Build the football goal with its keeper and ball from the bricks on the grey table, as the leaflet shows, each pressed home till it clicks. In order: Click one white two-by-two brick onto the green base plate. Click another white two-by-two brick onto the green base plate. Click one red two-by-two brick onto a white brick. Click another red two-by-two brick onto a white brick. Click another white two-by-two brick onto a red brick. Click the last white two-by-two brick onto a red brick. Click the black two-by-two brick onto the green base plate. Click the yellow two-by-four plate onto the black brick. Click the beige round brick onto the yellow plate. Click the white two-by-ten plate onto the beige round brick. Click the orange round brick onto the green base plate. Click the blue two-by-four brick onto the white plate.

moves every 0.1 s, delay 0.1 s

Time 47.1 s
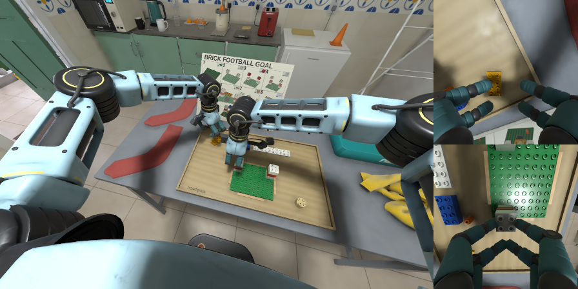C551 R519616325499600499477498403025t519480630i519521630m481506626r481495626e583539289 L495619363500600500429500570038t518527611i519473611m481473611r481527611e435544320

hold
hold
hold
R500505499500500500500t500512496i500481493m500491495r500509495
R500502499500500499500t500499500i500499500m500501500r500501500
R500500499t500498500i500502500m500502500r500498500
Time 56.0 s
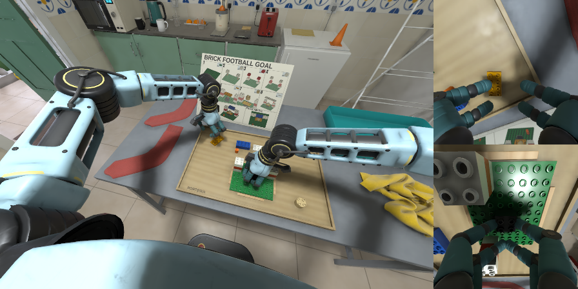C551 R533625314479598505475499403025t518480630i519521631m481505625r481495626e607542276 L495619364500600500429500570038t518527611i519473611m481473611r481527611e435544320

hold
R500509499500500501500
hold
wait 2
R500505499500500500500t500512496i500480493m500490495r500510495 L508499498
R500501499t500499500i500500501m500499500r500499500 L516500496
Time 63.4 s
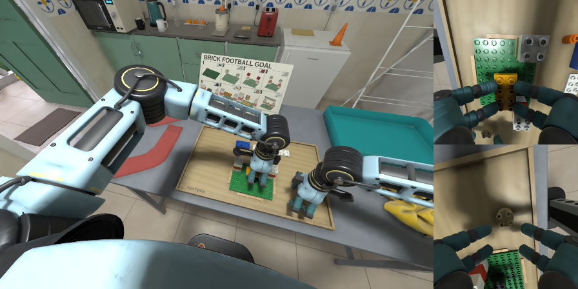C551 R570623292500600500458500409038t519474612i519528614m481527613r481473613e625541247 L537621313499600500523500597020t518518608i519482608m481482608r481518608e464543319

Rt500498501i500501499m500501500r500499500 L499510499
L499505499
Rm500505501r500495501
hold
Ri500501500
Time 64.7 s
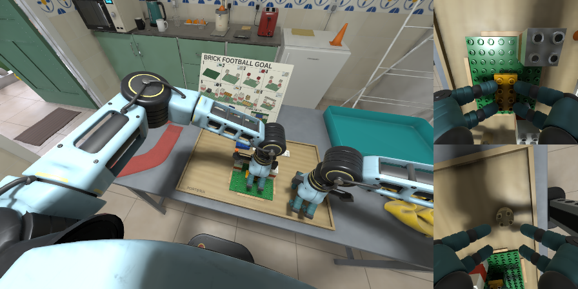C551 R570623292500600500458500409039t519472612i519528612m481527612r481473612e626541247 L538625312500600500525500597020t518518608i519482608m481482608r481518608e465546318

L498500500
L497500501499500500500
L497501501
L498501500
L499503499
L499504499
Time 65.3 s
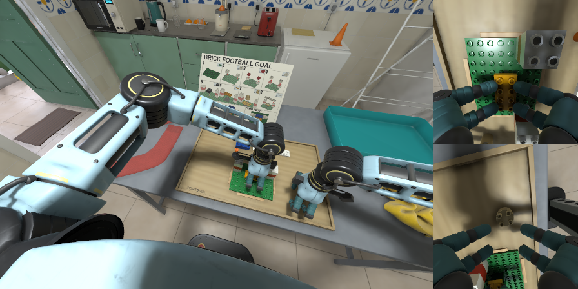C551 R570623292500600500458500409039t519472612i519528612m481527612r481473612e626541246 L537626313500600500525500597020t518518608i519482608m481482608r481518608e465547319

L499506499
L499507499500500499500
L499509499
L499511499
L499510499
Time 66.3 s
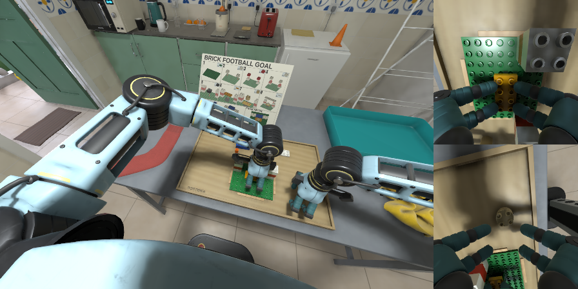C551 R571624292500600500458500409039t519472612i519528612m481527612r481473612e626541247 L538628313501600500525500597020t518518607i519482607m481482607r481518607e465548319

R503529500 L499498499t500502500i500498500m500498500r500502500
R502524500 L499495499t500504500i500496500m500496500r500504500
R500515499 L499490499t500507503i500492503m500492503r500508503
Rt500502498i500497498m500497498r500502498 L498482500500502500500t500501501i500498501m500498501r500502501
R498503499 L494472503500511500500t500500501i500500501m500500501r500500501
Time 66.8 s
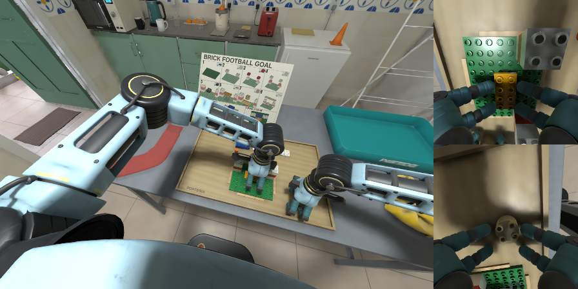C551 R572632292500600499458499409039t519472612i519528612m481527612r481473612e625546248 L537626313500600500525500597030t518523608i519477608m481477608r481523608e464547318

R499502499t500502498i500497498m500497498r500502498 L489464509500522500500i500502500
R499501500t500503498i500497498m500497498r500503498 L481464518500533500500m500501500r500499500e478480503
R499499499t500503499i500497499m500497499r500503499 L475471525500540500500e471486504
Rt500504499i500496499m500496499r500504499 L469481532500544500500e469492504
R499498499t500505500i500495500m500495500r500505500 L468490533500544500500
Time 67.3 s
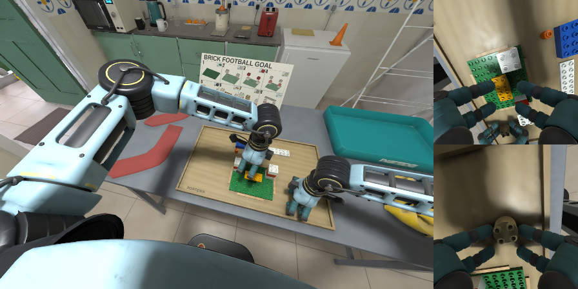C551 R572633292500600500458500409031t519477609i519523609m481523609r481476609e625546248 L532614318501600499557500582028t518522609i519478608m481478609r481522609e458541320

R499498500500501499500t500501500i500499500m500495500r500505500 L475496525501532500500
Rt500499500m500495500r500505500 L485499514501519500500
Ri500500499m500495500r500505500
R500500499500500500500m500495500r500505500
Rm500495500r500505500
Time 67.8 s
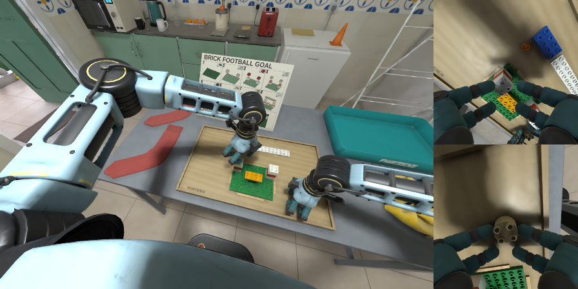C551 R572633292500600500458500409030t519477610i519523610m481516609r481483609e626546248 L524612326501600500582500557028t518522609i519478608m481478609r481522609e450541320

R499500499m500495500r500505500
R498494499m500495500r500505500 L493500506500507500500
R498484500m500495500r500505500 L482501517500521500500
R493471503m500495500r500505500 L472502528500534500500
R482459510500502500500m500495500r500505500 L466502534500542500500
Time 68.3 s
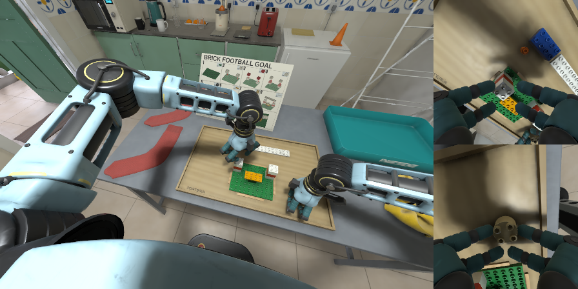C551 R571630292500600500458500409030t519477610i519523609m481509609r481490609e625546248 L522613329500600500588500547028t518522609i519478608m481478609r481522609e448541321

R468457518m500495500r500505500 L464504536500545500500
R455464527499503500500t500505497i500492496m500495496r500505496e476480546 L464507537501546500500
R445474532499503500500t500510494i500485491m500490490r500510490e465481558 L468513532501542500500
R440483536499504501500t500513491i500481487m500486485r500515485 L476518524501533500500
R437489537500504501500r500514487 L485518513500522500500
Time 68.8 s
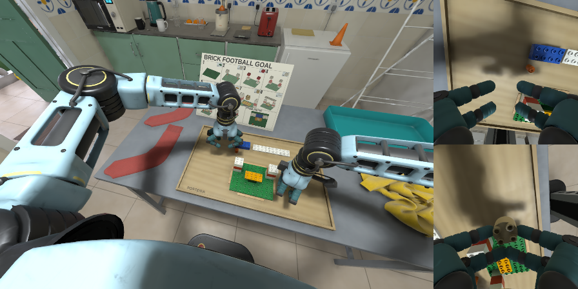C551 R558616301501600499455499411026t519479608i519521608m481505608r481494608e620539259 L509615343500600499599500490028t518522609i519478608m481478609r481522609e438544320

R437494537500504501500t500512493m500486488 L493513505
R444504532i500482488 L497506501
R457517524501502501500
R473524515
R487522507501501501500
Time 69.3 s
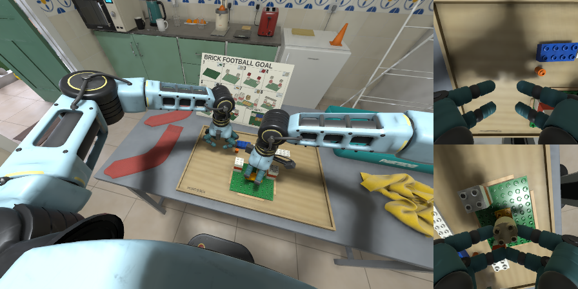C551 R536617314500600498451498413025t519479607i519520608m481505607r481495607e602539279 L506620345500600499597500476028t518522609i519478608m481478609r481522609e436546320

R495515502
R499509500
R500505499
hold
hold
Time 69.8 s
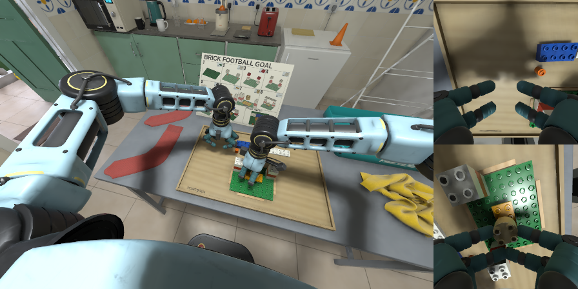C551 R534622315500600499451499413025t519479607i519520608m481505607r481495607e598542282 L506620345500600499597500476028t518522609i519478608m481478609r481522609e436546320

hold
R500500499
hold
R500500499
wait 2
R501501499
hold
R500502498
hold
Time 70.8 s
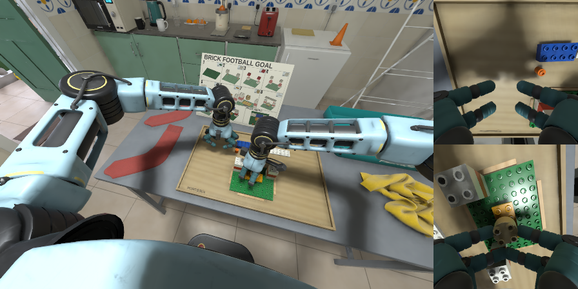C551 R534623315499600499451499413025t519479607i519520608m481505607r481495607e598542282 L506620345500600499597500476028t518522609i519478608m481478609r481522609e436546320

hold
R500499499
hold
Rt500511494i500482486m500487488
hold
R500500499
R499500498500501501500
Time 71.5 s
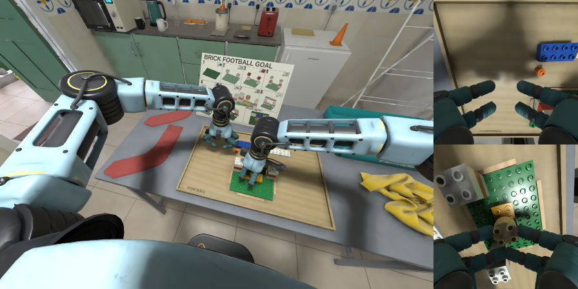C551 R534623315499600499451499413025t519479607i519520608m481505607r481495607e598542282 L506620345500600499597500476028t518522609i519478608m481478609r481522609e436546320

R499501498500501502500
R499501498
R499501498
R499502498
R500504499
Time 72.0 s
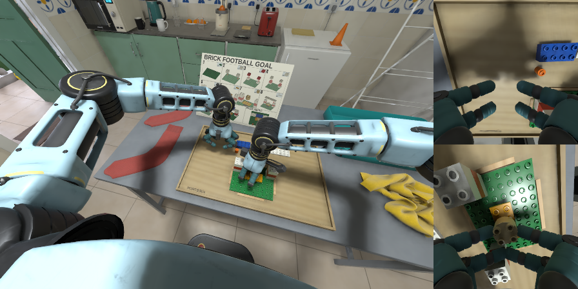C551 R534624315498600499450498414025t519479608i519520608m481505607r481495607e599543281 L506620345500600499597500476028t518522609i519478608m481478609r481522609e436546320

R500506499
R500507499
R500509499500500501500
R500511499
R500510499
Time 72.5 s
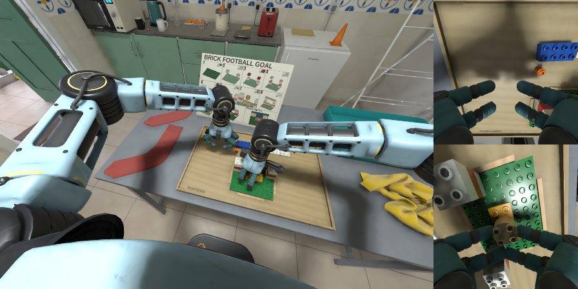C551 R534626315498600499450498413025t519479607i519520607m481505607r481495607e598544282 L506620345500600499597500476028t518522609i519478608m481478609r481522609e436546320

hold
Rt500512493i500483489
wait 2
R500504499t500506497i500491495m500493494r500507494
R500501499500500500500t500499500i500499500m500499500r500500499
R500499499t500498500i500502500m500502500r500498500
R500496499t500497501i500503501m500504500r500496500
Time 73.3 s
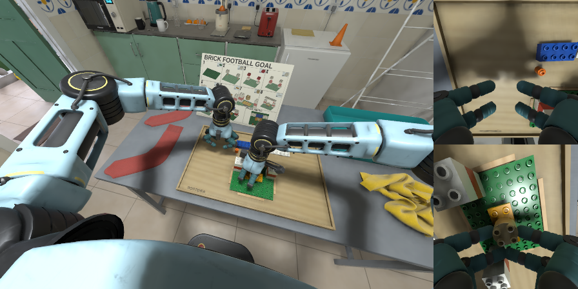C551 R534626315498600499450498413026t519479607i519521607m481505607r481494607e598544282 L506620345500600499597500476028t518522609i519478608m481478609r481522609e436546320

R500491499t500493506i500507506m500516500r500485500
R500484499t500492507i500511509m500518503r500482503
R502469502500498500500i500508507m500517503r500484503e503483496
R507456507500496500500t500501500i500501501m500510503
R519457521500492500500t500503498i500497497
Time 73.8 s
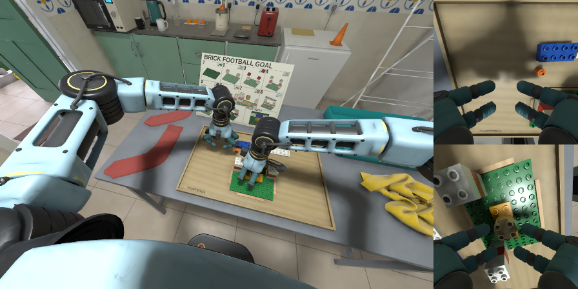C551 R534622314498600499450498413044t519470614i519530614m481522610r481478610e599542281 L506620345500600499597500476028t518522609i519478608m481478609r481522609e436546320

R532469534500490499500t500503497r500498501
R542490546500488499500
R548506551501488499500i500499499m500501500
R550517553501487499500
R549522552502487499500
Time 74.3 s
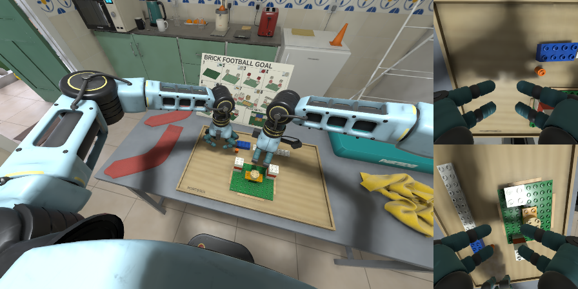C551 R545612328498600498462498408038t519473611i519527612m481526611r481474611e602539279 L506620345500600499597500476028t518522609i519478608m481478609r481522609e436546320

R544524547502488498500
R537524539502490498500
R525520526
R514515513
hold
